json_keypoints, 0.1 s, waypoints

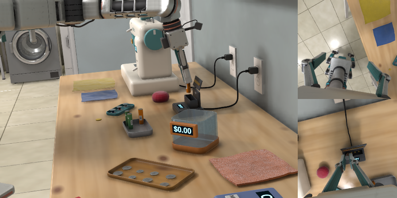R 535 -737 120, 12 -17 -98, -81 -58 0, 13. L 494 -26 254, 0 0 -100, 0 -100 0, 144. Camera -1028 -1422 511, 85 46 -26, 45 -89 -8
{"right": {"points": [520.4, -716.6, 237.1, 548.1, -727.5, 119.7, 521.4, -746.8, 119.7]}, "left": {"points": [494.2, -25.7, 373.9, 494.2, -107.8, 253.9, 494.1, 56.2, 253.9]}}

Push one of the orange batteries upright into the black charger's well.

{"right": {"points": [520.0, -716.4, 219.3, 545.0, -729.3, 101.9, 523.9, -744.5, 101.9]}, "left": {"points": [494.3, -25.8, 373.8, 494.3, -107.8, 253.8, 494.1, 56.2, 253.8]}}
